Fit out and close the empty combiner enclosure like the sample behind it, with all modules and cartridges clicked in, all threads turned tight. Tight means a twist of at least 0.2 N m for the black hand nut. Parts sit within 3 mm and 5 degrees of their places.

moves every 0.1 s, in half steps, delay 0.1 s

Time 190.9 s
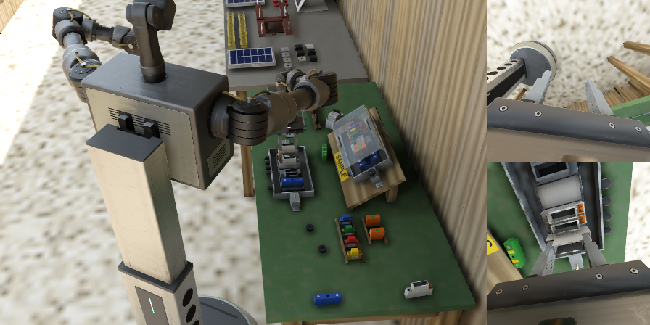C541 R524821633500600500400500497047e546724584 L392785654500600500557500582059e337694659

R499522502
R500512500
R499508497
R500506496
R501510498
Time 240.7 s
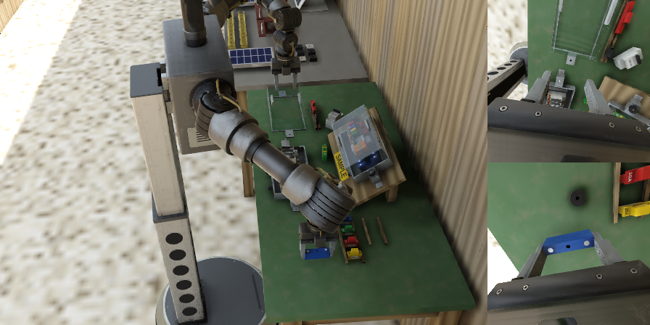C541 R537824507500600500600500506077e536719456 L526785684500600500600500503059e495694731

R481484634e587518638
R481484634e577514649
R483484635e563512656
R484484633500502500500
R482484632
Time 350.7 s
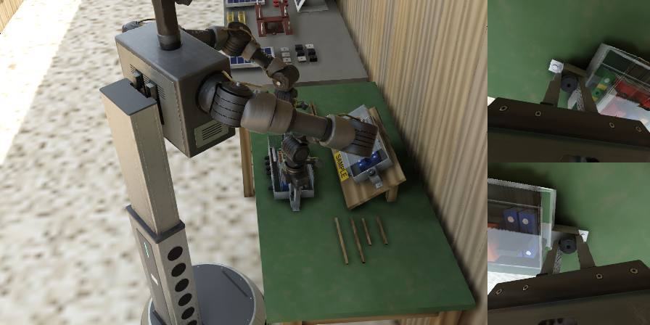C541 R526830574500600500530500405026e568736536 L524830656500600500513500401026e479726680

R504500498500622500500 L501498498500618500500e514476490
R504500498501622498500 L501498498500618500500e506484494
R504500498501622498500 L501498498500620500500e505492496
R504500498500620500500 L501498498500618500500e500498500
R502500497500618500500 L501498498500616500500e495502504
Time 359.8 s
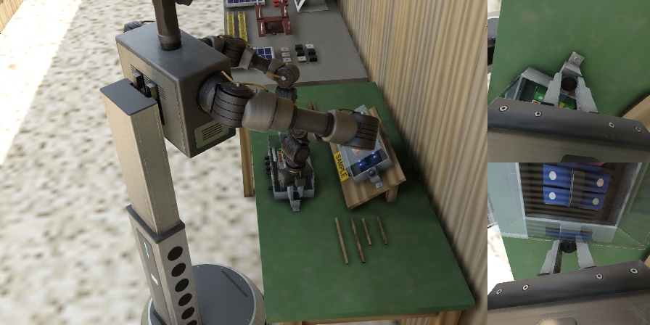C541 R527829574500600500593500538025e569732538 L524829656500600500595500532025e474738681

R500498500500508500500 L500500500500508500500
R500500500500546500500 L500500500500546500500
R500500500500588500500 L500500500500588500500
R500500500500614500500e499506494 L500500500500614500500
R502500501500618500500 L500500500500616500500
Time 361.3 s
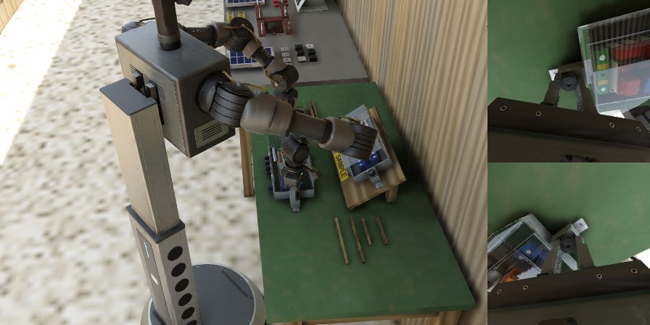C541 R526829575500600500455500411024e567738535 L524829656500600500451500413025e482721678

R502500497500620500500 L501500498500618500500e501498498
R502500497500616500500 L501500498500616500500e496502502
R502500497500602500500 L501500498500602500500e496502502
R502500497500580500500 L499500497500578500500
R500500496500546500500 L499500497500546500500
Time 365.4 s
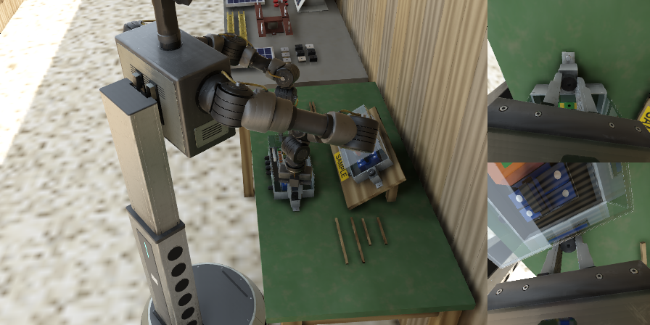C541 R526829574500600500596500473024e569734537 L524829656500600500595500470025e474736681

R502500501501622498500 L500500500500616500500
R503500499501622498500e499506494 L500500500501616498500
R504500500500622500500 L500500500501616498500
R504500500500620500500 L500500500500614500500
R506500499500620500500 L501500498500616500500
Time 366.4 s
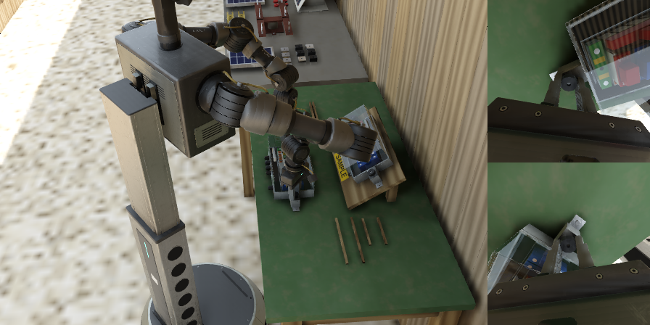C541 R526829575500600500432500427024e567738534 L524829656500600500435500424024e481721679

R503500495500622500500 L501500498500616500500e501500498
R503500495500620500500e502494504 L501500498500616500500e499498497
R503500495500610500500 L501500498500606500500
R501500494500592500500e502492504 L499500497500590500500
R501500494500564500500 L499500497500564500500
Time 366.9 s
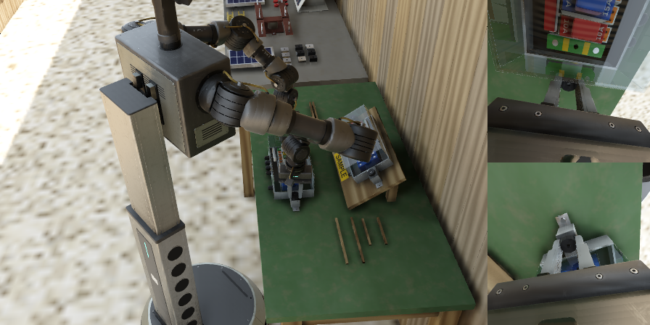C541 R527829575500600500401500517024e567738534 L524829656500600500400500509024e482719678

R500500496500532500500 L499500497500532500500
hold
hold
hold
R500500496498500499510 L499500497500498500510
R500500496498500499507 L499500497500498500507
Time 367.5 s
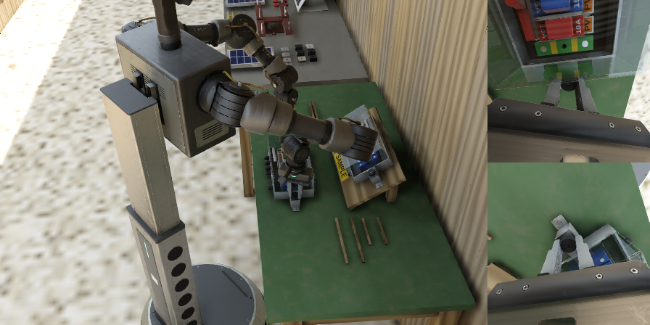C541 R527829575500600501407500537024e567738533 L524829656500600500405500530024e484717676

hold
hold
R498494499500474500500 L501494503501476498500
R497484501500430500500 L501484503500432500500
R498478499500394500500 L501478503500396500500
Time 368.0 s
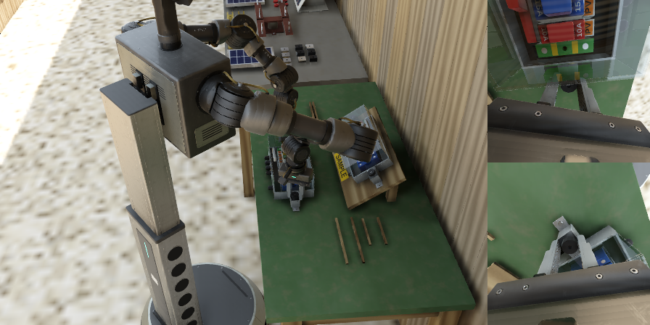C541 R527829574500600500406500533031e567738534 L524829656500600500403500525031e483717677

R499478497500380500500 L498478503500382500500
R501484494500378500500e507480504 L499484506500380500500
R501492491498378499500e507484504 L500492507500380500500
R500498493498376499500e505490503 L500498507500378500500
R500500496500378500500 L500500504500380500500
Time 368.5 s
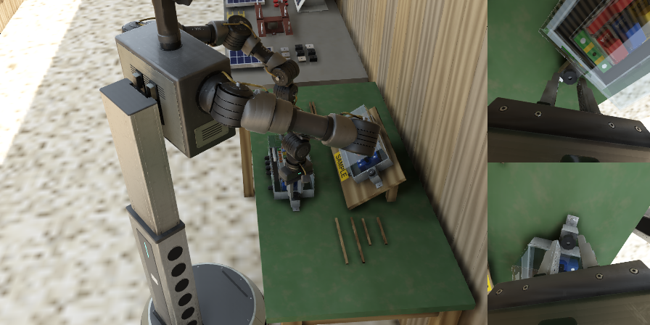C541 R527825573500600500420500441031e569734535 L524825657500600500423500436031e479722682

R500500500500378500500 L499500502500380500500
R498500499500378500500e503492507 L500500500500380500500
R498500499500378500500 L498500499500380500500
R500500500500378500500 L498502499500380500500
R500500504500378500500 L498500499500380500500
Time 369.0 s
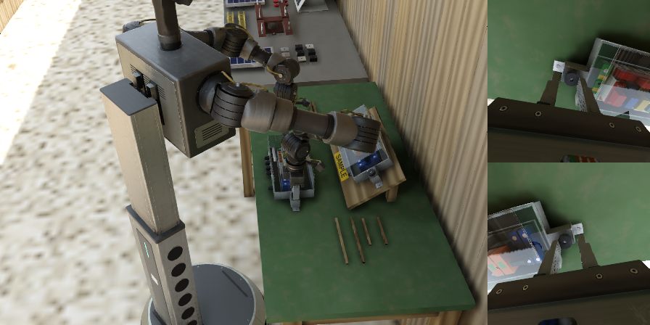C541 R527825572500600500511500401031e569732536 L524825657500600500516500401031e476730683

R500500507500376500500 L500500496500380500500e499512494
R500504507500380500500 L501504491500382500500e504500493
R499510506500390500500 L502510492500388500500e504506490
R499518502500396500500 L499516494500390500500
R499522502500398500500e499504506 L499520497500392500500
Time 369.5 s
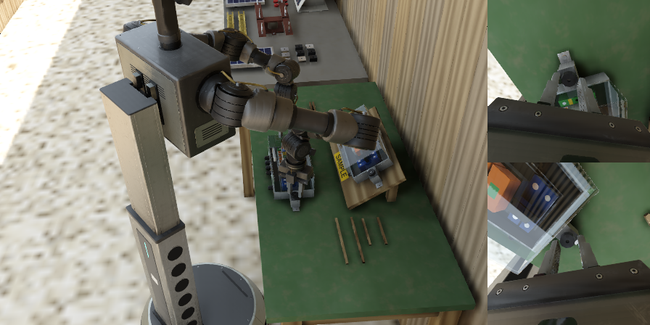C541 R527826574500600500590500457031e569732538 L524826656500600500592500460031e475733682

R499518502500412500500 L497520501500406500500
R501510503501432498500 L500512500500428500500e501508494
R500502500500456500469 L500504500500454500469e507496497
R501500498500480500500
R501498498500494500500
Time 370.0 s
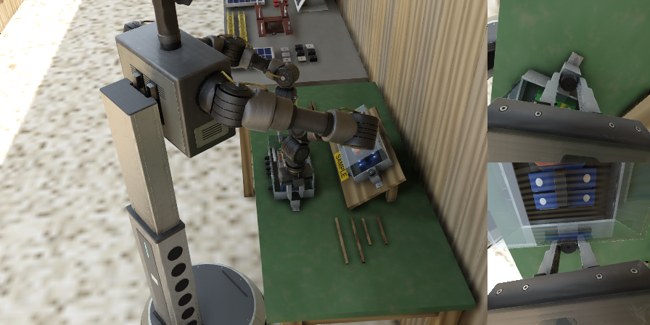C541 R527829574500600500598500522031e569732539 L524829656500600500596500530031e474738681

L500500500500500500500
hold
hold
R501500498500526500500 L500500500500526500500
R501500498500568500500 L500500500500570500500
R501500498500604500500 L500500500500604500500
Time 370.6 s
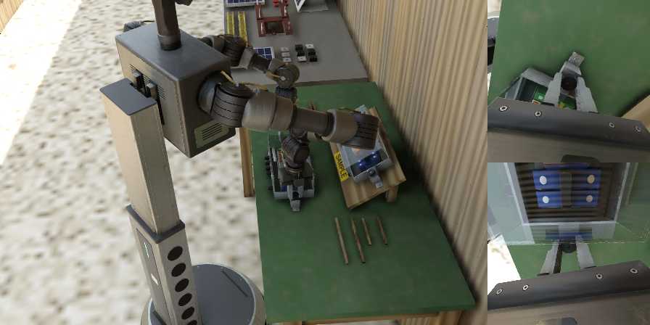C541 R527829574500600500598500520025e569732539 L524829656500600500596500528025e474737681

R501500498500618500500e498506492 L500500500500616500500
R501500498500622500500 L500500500500620500500
R501500498500620500500 L500500500500620500500
R503500499502620501500 L500500500500622500500
R503500499500622500500e499508490 L500500500501622498500
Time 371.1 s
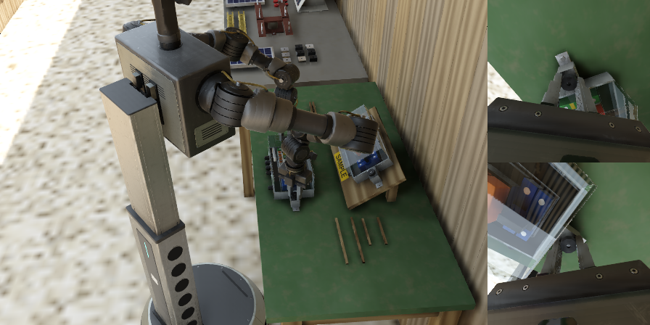C541 R526829574500600500573500432025e568735537 L524829656500600500578500437025e477731681

R503500499500622500500 L500500500501620498500
R503500499501622498500 L500500500500620500500
R504500498500622500500e498504492 L501500498502622501500
R502500497500620500500 L501500498500622500500
R502500497500620500500 L501500498500620500500
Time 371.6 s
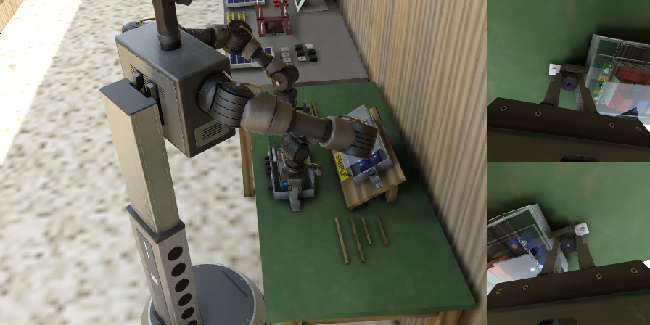C541 R526829574500600500480500402025e567737535 L524829656500600500486500401025e480723679

R502500497500620500500 L501500498500620500500e506486494
R502500497500620500500 L501500498500620500500e496502502
R502500497500622500500 L501500498500620500500e496504502
R502500497500612500500 L501500498500610500500e497498501
R502500497500594500500 L501500498500592500500
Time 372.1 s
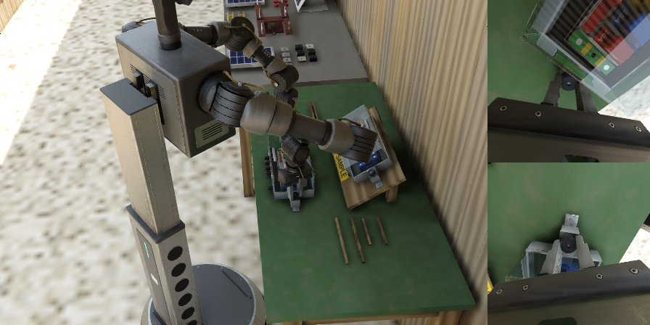C541 R526829575500600500406500466025e567739533 L524829656500600500408500461025e482720678

R502500497500562500500 L501500498500562500500
R502500497500532500500 L499500497500532500500
hold
hold
hold
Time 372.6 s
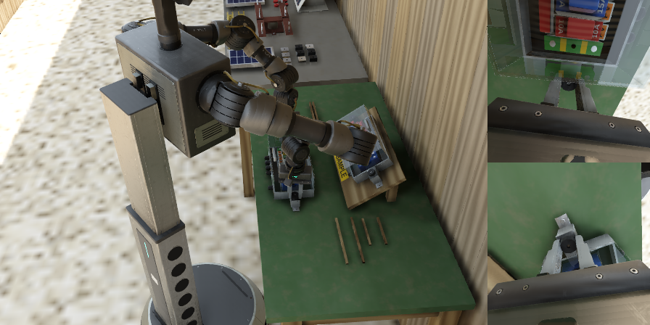C541 R527829575500600500401500513025e566740532 L524829656500600500400500508025e483719677

R500500496500500500510 L499500497500500500510
R500500496500500500507 L499500497500500500507
hold
L500498500
R499494502500476500500e508482514 L501494503501476498500
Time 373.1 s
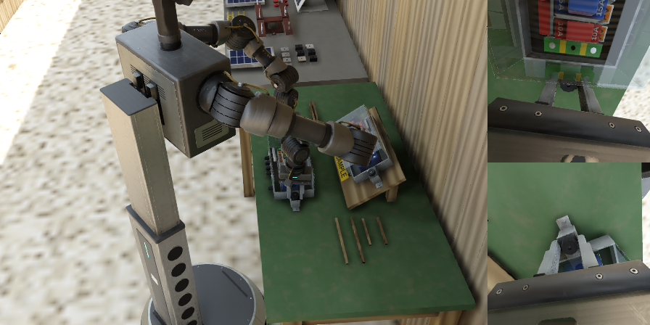C541 R527830574500600500401500514032e566740532 L524829656499600500400499508035e483719677

R499484502498434499500e516464527 L501484503501432498500
R500476500498398499500e516462524 L499478502500398500500
R498476499500384500500e512470512 L500478504498384499500
R499484494500382500500 L499484506500382500500
R501492491500382500500 L499492509500382500500
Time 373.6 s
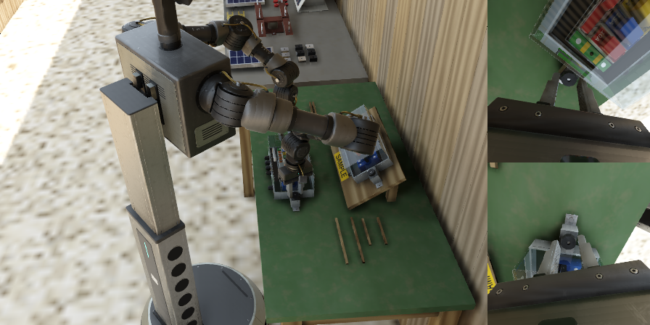C541 R527825574500600501414500448032e569734536 L524825656500600500418500443032e480721681

R501498491498382499500 L500498507500384500500
R500500496498382499500 L500502504500384500500
R500500500500382500500e501492506 L500500500500384500500
R500500500500384500500 L499500502500382500500
R500500500500382500500 L499500502500382500500
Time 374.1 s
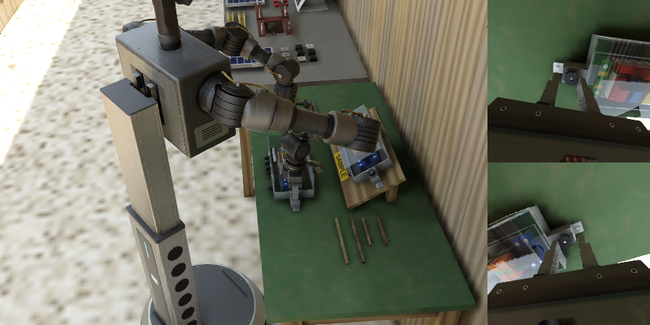C541 R527825573500600500498500400032e569732536 L524825657500600500503500400032e477728683

R498500499500382500500 L500500500500382500500
R499500502500382500500e503492511 L500500496500382500500e498514496
R500500504500382500500 L500500493500382500500e500504496
R499504509500382500500e499502509 L501504491500384500500e504502493
R500510507500382500500 L500510493500382500500e501510491
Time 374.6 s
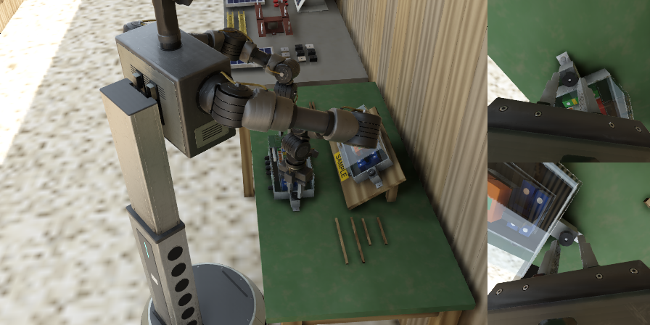C541 R527825573500600500583500444032e570730537 L524825657500600500586500449032e475733683

R500518504500384500500 L499518494500384500500e499516490
R501520503501382498500 L499520497500382500500e495524490
R500518500501398498500 L500520500500398500500
R500510500500424500500 L500510500500424500500
R500502500500454500468 L499502502500454500468
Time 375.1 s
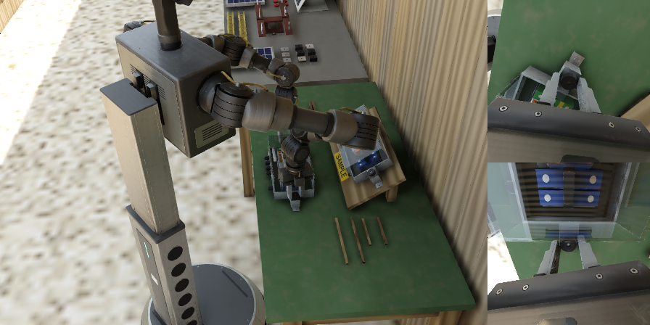C541 R527829574500600500594500534032e569732538 L524829656500600500592500540032e474737681

R500500500500478500500 L500500500500480500500
L499500502500494500500
R500500500
hold
hold
R500500500500526500500 L500500500500524500500
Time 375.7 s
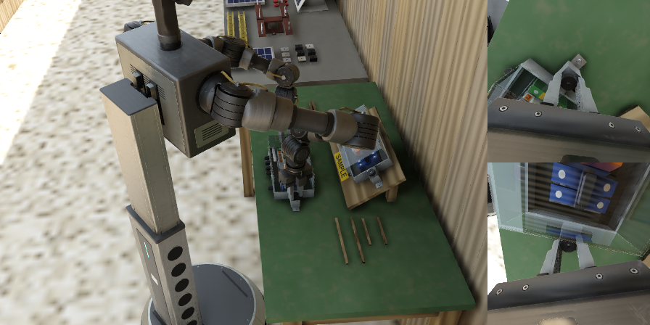C541 R527829574500600500588500548025e569732539 L524829656500600500585500553026e473739681

R500500500500568500500 L500500500500568500500
R500500500500604500500 L500500500500604500500
R500500500500618500500 L500500500500618500500
R502500501500620500500 L500500500500620500500
R502500501500620500500e499506494 L500500500500622500500
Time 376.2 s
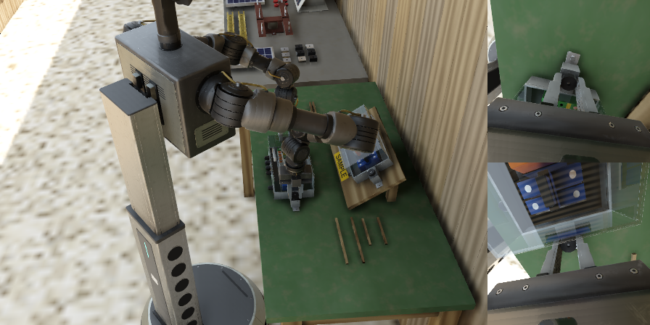C541 R527829574500600500600500491025e569734537 L524829656500600500600500497026e475735681

R502500501500622500500 L500500500500622500500
R503500499502620501500 L500500500500620500500e517464496
R503500499502620501500 L500500500500618500500
R503500499500620500500 L500500500500620500500
R503500499500620500500e500506493 L500500500500620500500
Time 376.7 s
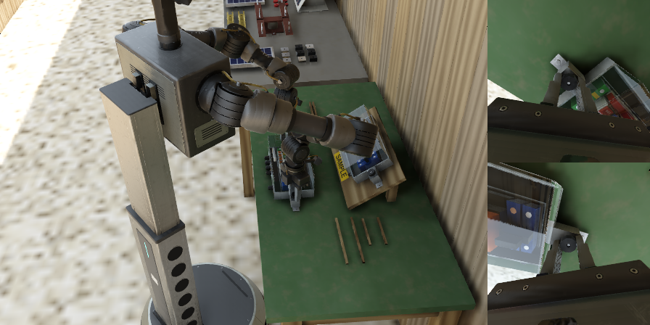C541 R526829574500600500543500410025e568736535 L524829656500600500548500412026e478727680

R504500498500620500500 L500500500500620500500
R504500498500620500500 L500500500500620500500
R504500498500620500500 L500500500500620500500e510480492
R505500496500620500500 L501500498501618498500e504492498
R505500496500622500500 L501500498500620500500e501500498
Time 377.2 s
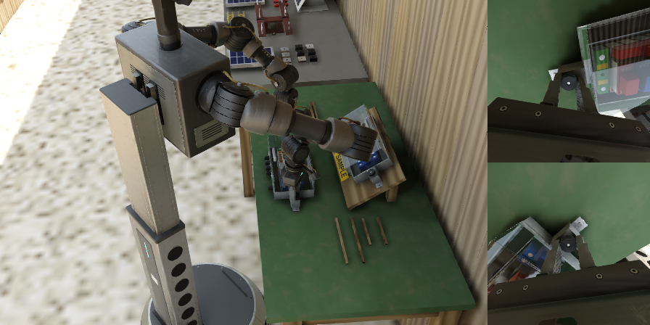C541 R526829575500600500446500416025e567738534 L524829656500600500450500413026e482720678

R503500495500612500500 L501500498500610500500e501500498
R503500495500594500500 L501500498500594500500e496502502
R503500495500566500500 L501500498500566500500
R503500495500536500500 L501500498500534500500
hold
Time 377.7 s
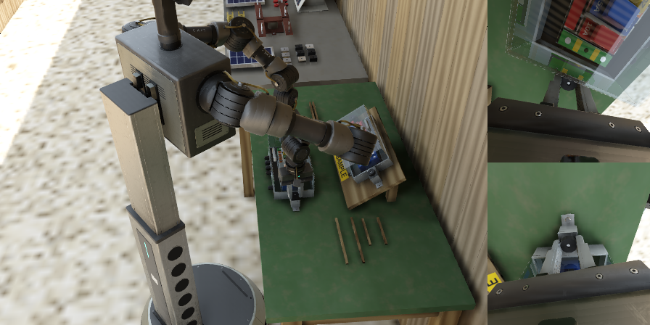C541 R527829574500600500401500483026e566740532 L524829656500600500402500478026e482720678

R501500498
hold
R501500498498504499500e502496508
R501500498498516499500e508486514
R501500498500530500500e508482514
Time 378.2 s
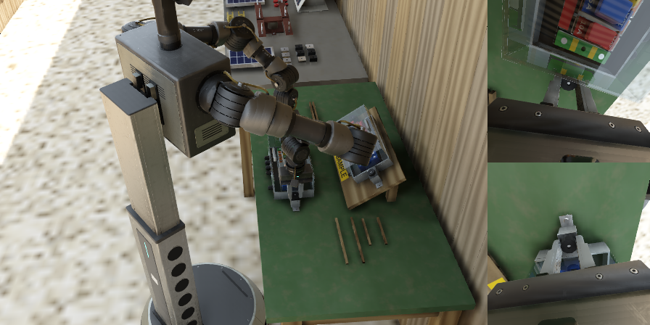C541 R527829574500600500400500490026e566740532 L524829656500600500402500482026e482720678

R501500498500540500500
R500500500500540500500
R502500501500526500500
R502500501500512500500
hold
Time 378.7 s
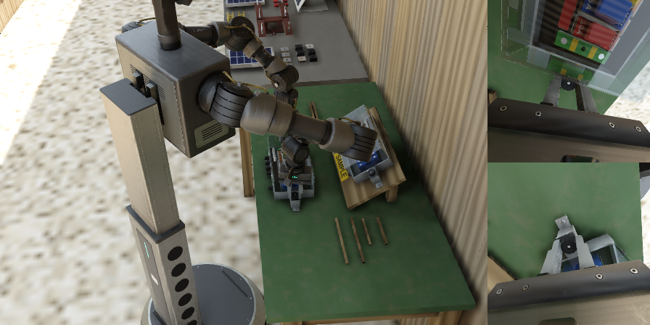C541 R526829574500600500401500516025e567738534 L524829656500600500402500483026e482720678

hold
R502500501500514500500
R502500501500530500500
R502500501501540498500
R503500499501540498500
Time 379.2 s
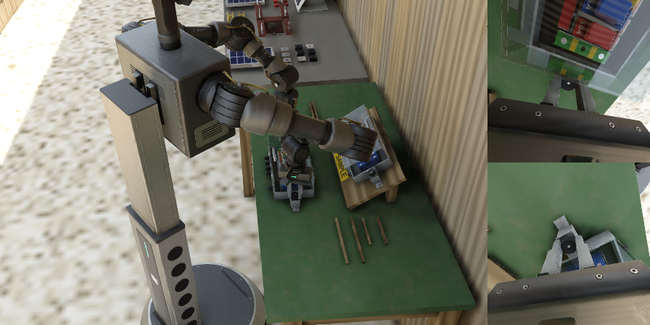C541 R526829574500600500404500529024e567738534 L524829656500600500402500483026e482720678

R503500499500528500500
hold
hold
L501500498498516499500
L501500498498532499500
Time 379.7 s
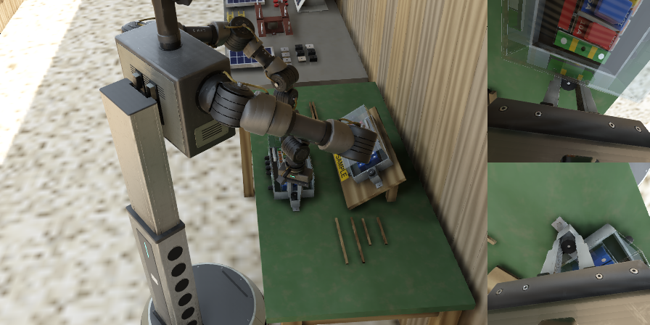C541 R526829574500600500409500542024e567739533 L524829656500600500401500483026e482720678

L501500498500544500500
L500500500500542500500
R503500499501502498500 L500500500500528500500
hold
hold
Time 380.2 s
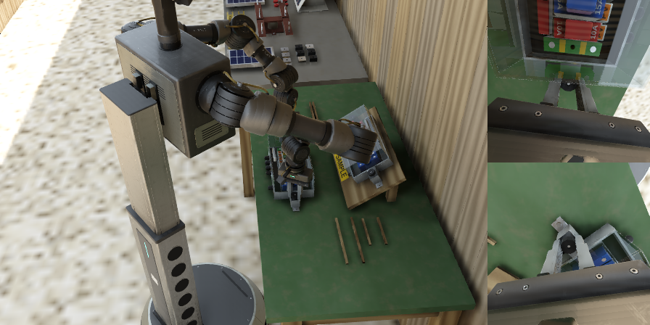C541 R526829574500600500410500543024e567739533 L524829656500600500401500510026e483718677

R503500499501502498510 L500500500500502500510
R503500499500502500509 L500500500500502500507
hold
hold
R498496499 L499496502
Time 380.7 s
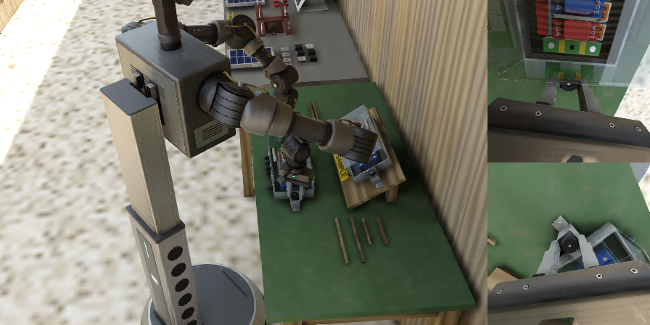C541 R527829574500600500410500544033e567739533 L524829656500600500401500511033e483718677

R498478499e508480510 L499480502
R500454500e517456522 L499458502501500498537
R499432502e526430535 L494430510
R500420500500498500537e527410540 L486412522500500500500
R511410497e529386532 L480402540
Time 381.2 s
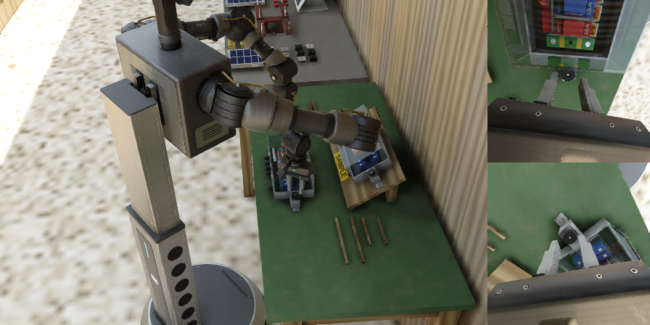C541 R527820574500600500410500544033e570731536 L523820657501600500401501511044e483712680

R524404491500496500500e524386503 L473402547
R543402484500496500500e519396462 L471404550
R554410477500494500500e509412435 L473412547
R550432479e506432438 L481434535
R538452484499496502500e502446459 L487454525
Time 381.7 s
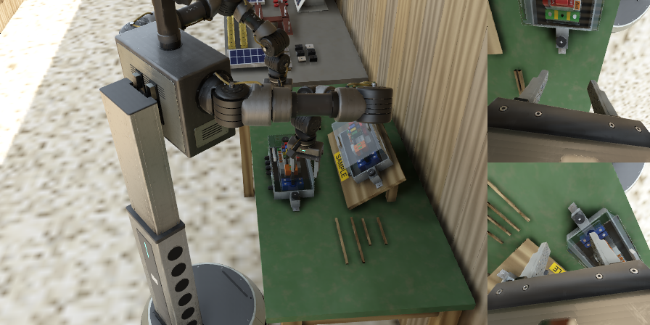C541 R536797571500600501408500540070e575706533 L517797668501600500401501511070e475692693

R520476494 L494478513
L498492508
R501500503498500499500
L500500500
hold
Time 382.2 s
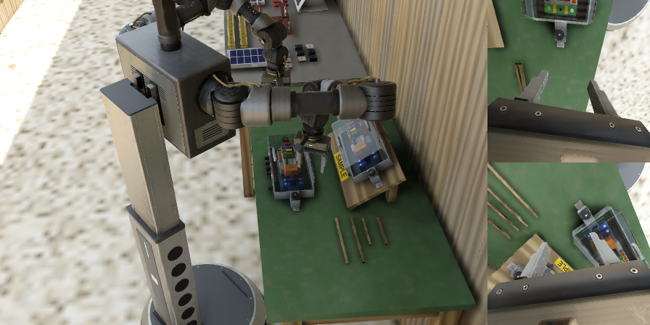C541 R539792570500600500408500539070e575699527 L516792671500600500401500511070e472687696

hold
hold
R500500500
hold
hold
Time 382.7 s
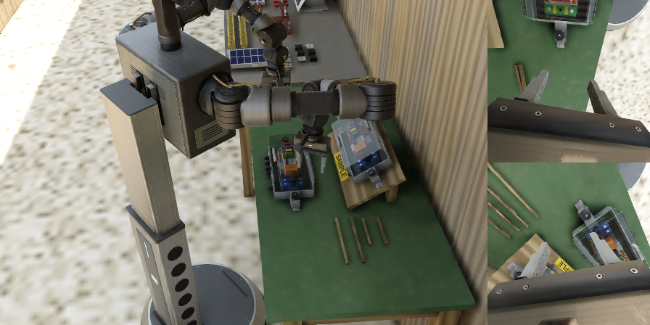C541 R539793569500600500408500539070e575699528 L516792671500600500401500511070e472687696

hold
hold
hold
hold
hold
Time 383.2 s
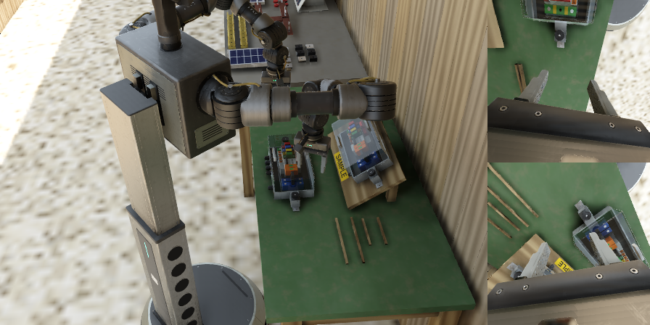C541 R539793569500600500408500539070e575699528 L516792671500600500401500511070e472687696

hold
hold
hold
hold
hold
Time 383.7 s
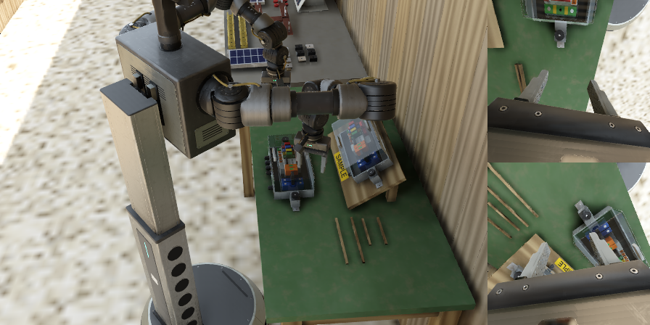C541 R539793570500600500408500539070e575699528 L516792671500600500401500511070e472687696

done
